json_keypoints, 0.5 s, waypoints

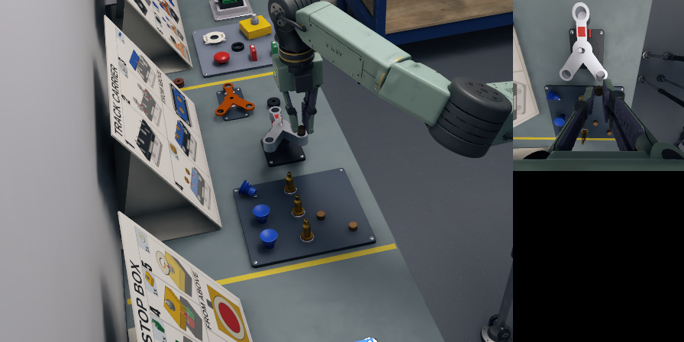R 683 -125 110, -1 1 -100, -100 0 1, 13. Camera 929 915 923, -11 -75 -66, -97 21 -8
{"arm": {"points": [684.1, -126.1, 230.5, 700.2, -125.4, 110.4, 666.8, -125.4, 110.6]}}

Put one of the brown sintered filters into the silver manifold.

{"arm": {"points": [707.4, -228.5, 240.5, 717.3, -227.8, 120.5, 697.3, -227.8, 120.5]}}
